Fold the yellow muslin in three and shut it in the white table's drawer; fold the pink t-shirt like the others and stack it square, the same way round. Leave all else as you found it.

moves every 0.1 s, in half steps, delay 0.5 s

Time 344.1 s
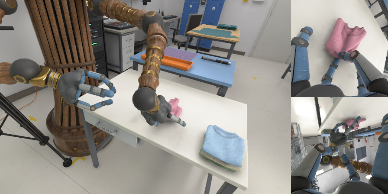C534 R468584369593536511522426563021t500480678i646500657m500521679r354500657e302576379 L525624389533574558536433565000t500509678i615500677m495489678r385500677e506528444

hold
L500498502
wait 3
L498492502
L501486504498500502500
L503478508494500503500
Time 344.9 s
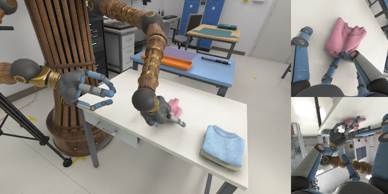C534 R468584369593536511522426563021t500480678i646500657m500521679r354500657e302576379 L525624389533574558536433565000t500509678i615500677m495489678r385500677e506529444

L504472512493500505500
L504464514491500505500
Re504500501 L506456517489500508500e531466536
L506452517487500508500e532460540
L508452517485498508500
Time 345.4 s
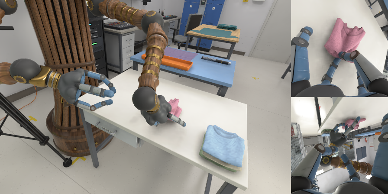C534 R468584369593536511522426563021t500480678i646500657m500521679r354500657e302576379 L525623389533575558537434565000t500509678i615500677m495489678r385500677e507528445

L508454517485498510500
L508456517485500510500
L506460517485500510500
L506464517485500508500
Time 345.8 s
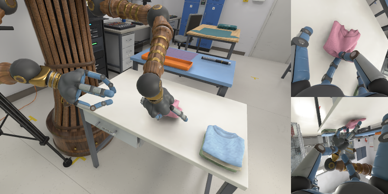C534 R468584369593536511522426563021t500480678i646500657m500521679r354500657e302576379 L526616392530580552540440570000t500509678i615500677m495489678r385500677e514521453

L506466515485498508500e520480544
L506468515485498510500
L506470515485500510500
L506470515485500510500
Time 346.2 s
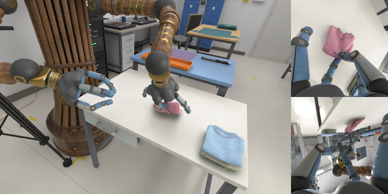C534 R468584369593536511522426563021t500480678i646500657m500521679r354500657e302576380 L528606395524588542543452576000t500508677i615500677m495489678r385500677e522513465

L506472515485500510500
L506472513485500510500
L504472514485500508500
L504474514483500508500
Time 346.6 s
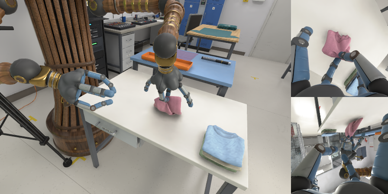C534 R468584369593536511522426563021t500480678i646500657m500521679r354500657e302576380 L529599398518593531546464581000t500508677i615500677m495489678r385500677e527508477

L506476515483500510500
L506478513485500510500e510506543
L504480514485500510500e508502541
L504480512483498510500e508510541
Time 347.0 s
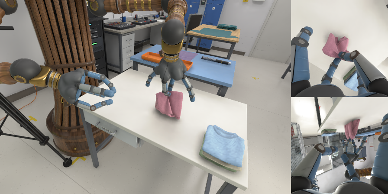C534 R468584369593536511522426563021t500480678i646500657m500521679r354500657e302576380 L531594400511597520548477585000t500508677i615500677m495489678r385500677e531506489

L504482512483498508500
L504484512485500508500
L504488512487500508500
L503490510487500508500
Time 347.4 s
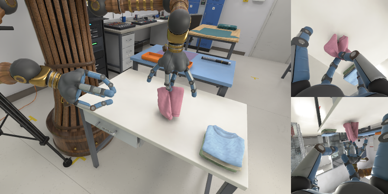C534 R468584369593536511522426563021t500480678i646500657m500521679r354500657e302576380 L532589403505600508549491587000t500508677i615500677m495489678r385500677e534507501

L501492508487500508500
L501494506491500505500
L499496504494500503500
L498496502496500503500
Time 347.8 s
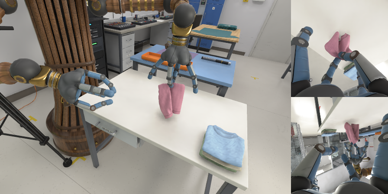C534 R468584369593536511522426563021t500480678i646500657m500521679r354500657e302576380 L533585405498600495549505587000t500508677i615500677m495488678r385500677e536509512

L498498502
L498498502
hold
hold
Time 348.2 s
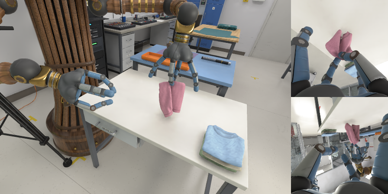C534 R468584369592536511522426563021t500480678i646500657m500521679r354500657e302576380 L534584406493599487548515586000t500508677i615500677m495488678r385500677e536512520

hold
hold
hold
hold
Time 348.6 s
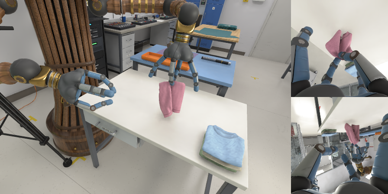C534 R468584369592536511522426563021t500480678i646500657m500521679r354500657e302576380 L534584406492599485548517586000t500508677i615500677m495488678r385500677e536513521

hold
hold
hold
hold
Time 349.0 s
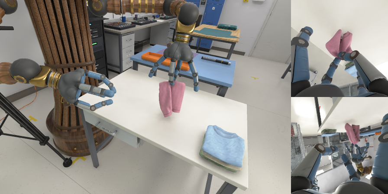C534 R468584369592536511522426563021t500480678i646500657m500521679r354500657e302576380 L534584406492599485548517586000t500508677i615500677m495488678r385500677e536513521

L498500500
L498504502
L498508502
L499512504
L499514506
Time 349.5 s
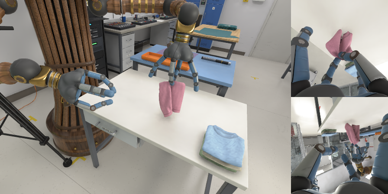C534 R468584369592536511522426563021t500480678i646500657m500521679r354500657e302576380 L534584406492599485548517586000t500508677i615500677m495488678r385500677e536513521

L499514506e500504500
L501510508
L503506510
L504506512
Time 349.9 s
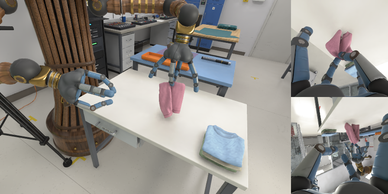C534 R468584369592536511522426563021t500480678i646500657m500521679r354500657e302576380 L535585406492599485548517586000t500508677i615500677m495488678r385500677e536514521

L506504515502500498500
L506502517
L506502515502500498500
L504502512504500497500
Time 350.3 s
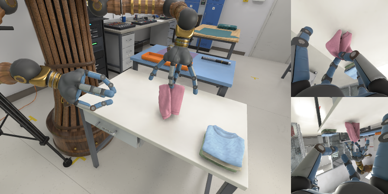C534 R468584369592536511522426563021t500480678i646500657m500521679r354500657e302576380 L535589407492599485548517586000t500508677i615500677m495488678r385500677e536515522

L501502508504500497500
L498504502506500497500
L496506499507500495500
L493506493507500495500
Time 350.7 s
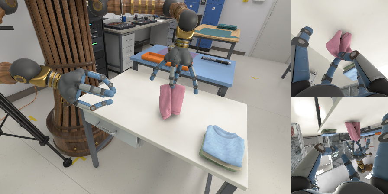C534 R468584369592536511522426563021t500480678i646500657m500521679r354500657e302576380 L537590410493599486548516586000t500508677i615500677m495488678r385500677e536516525

L493506493507500495500
L493506491507500495500
L493506491507500495500
L493508491507500495500
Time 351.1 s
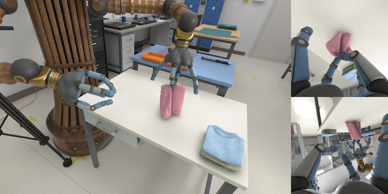C534 R468584369592536511522426563021t500480678i646500657m500521679r354500657e302576380 L538592412494599489549512586000t500508677i615500677m495488678r385500677e536515524

L491510493507500495500
L493510493507500495500
L493510493506500497500
L493510493504500497500e497500476
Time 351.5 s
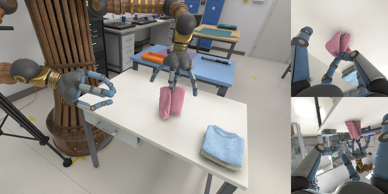C534 R468584369592536511522426563021t500480678i646500657m500521679r354500657e302576380 L537594410498600495549505587000t500508677i615500677m495488678r385500677e536514518

Re504500499 L493510493504500497500e496498474
L493510495504500497500
L493512495504500497500
L493516495504500497500
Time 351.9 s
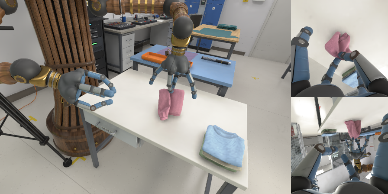C534 R468584369592536511522426563021t500480678i646500657m500521679r354500657e302576380 L536596408501600501549499587000t500508677i615500677m495489678r385500677e536513512

L495510493503500495500
L495506497
L494502499502500500500
L496500501
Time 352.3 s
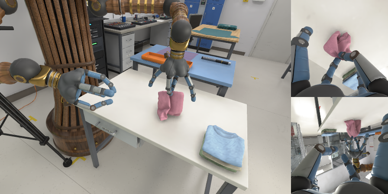C534 R468584369593536511522426563021t500480678i646500657m500521679r354500657e302576379 L535599407503600504549495587000t500508677i615500677m495489678r385500677e536513508

hold
hold
hold
hold
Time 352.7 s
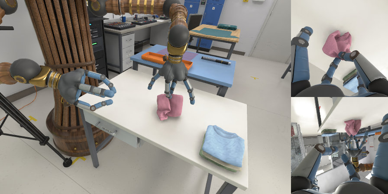C534 R468584369592536511522426563021t500480678i646500657m500521679r354500657e302576380 L534602406505600507549492587000t500508677i615500677m495489678r385500677e535514504

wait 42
L496492501
L496484503
L496474503498500500500
L495466505
L495462505496500503500e500486502
L497460505e499480508
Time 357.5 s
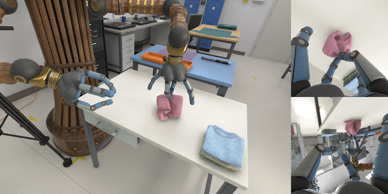C534 R468584369592536511522426563021t500480678i646500657m500521679r354500657e302576380 L534603405504600508549491587000t500508677i615500677m495489678r385500677e535514503

L497460505
L496462503498500502500
L496460503496500503500
L495460505496500503500
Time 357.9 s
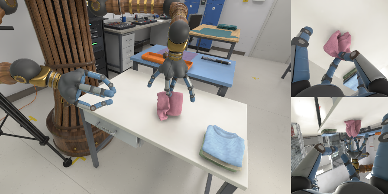C534 R468584369593536511522426563021t500480678i646500657m500521679r354500657e302576380 L534598406504600507549492587000t500508677i615500677m495489678r385500677e535512505

L495460505496500501500
L497460505496500501500e499480506
L497462505
L494464503498500502500
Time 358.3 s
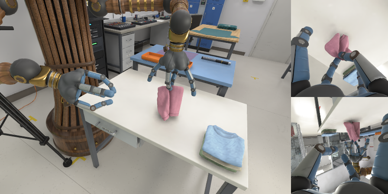C534 R468584369593536511522426563021t500480678i646500657m500521679r354500657e302576379 L533589406502600504549495587000t500508677i615500677m495489678r385500677e535508507

L494474503
L496482503
L498488502
L498494500498500500500
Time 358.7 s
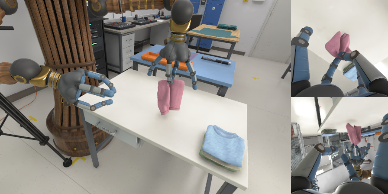C534 R468584369592536511522426563021t500480678i646500657m500521679r354500657e302576379 L533581407502600501549498587000t500508677i615500677m495489678r385500677e535504511

hold
hold
hold
hold
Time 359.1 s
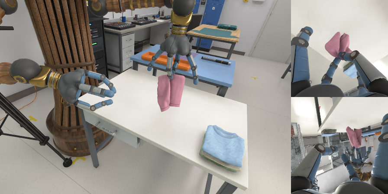C534 R468584369593536511522426563021t500480678i646500657m500521679r354500657e302576380 L532576407500600501549499587000t500508677i615500677m495489678r385500677e535502512

hold
hold
hold
R496498501 L496498499 B500500501
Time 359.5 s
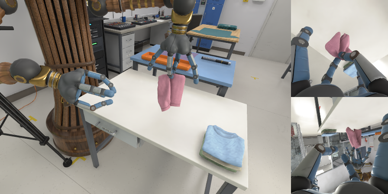C534 R468584369592536511522426563021t500480678i646500657m500521679r354500657e302576379 L532575407500600500549500587000t500508677i615500677m495489678r385500677e535502512

R492498497 L493498495 B500500502
R489498495500502500500 L491496491 B500500504
R485496494 L488496489500502500500 B500500505
R483498492500502500500 L486498486500504500500 B500500507
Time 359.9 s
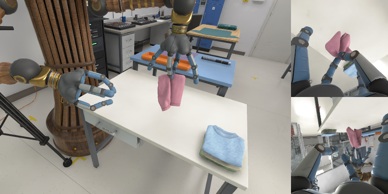C534 R468584369592536511522426563021t500480678i646500657m500521679r354500657e302576380 L532575407500600500549500587000t500508677i615500677m495489678r385500677e535502512

R480498489500504500500 L483498480500504500500 B500500508
R476498487500504500500 L483496476500504500500 B500500510
R472498486500504500500 L478496475500504500500e496496468 B500500511
R472498484500506500500 L476498471500504498500 B500500513
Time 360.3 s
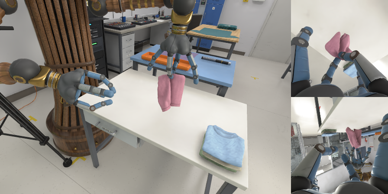C534 R468584369592536511522426563021t500480678i646500657m500521679r354500657e301576379 L532575407500600500549500587000t500508677i615500677m495489678r385500677e535502512

R467498482500506500500 L475498467498506498500 B500500514
R465500481500506500500 L473498465498506500500 B500500515
R463498479500506500500e471502506 L471496464500506500500 B500500516
R461498477500506500500e469500506 L468496460500508500500 B501500517
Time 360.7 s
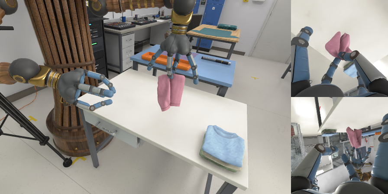C534 R468584368592537511522426563021t500480678i646500657m500521679r354500657e301577379 L532575407500600500549500587000t500508677i615500677m495489678r385500677e535502511

R458498473500508500500e467502509 L466498456500508500500 B501500518
R456498472500508500500e465506511 L466498454500508500500 B500501519
R454498474500508500500e463506511 L463496453498508498500 B500501520
R452498474500508500500e461506511 L463496453498508498500 B500500521
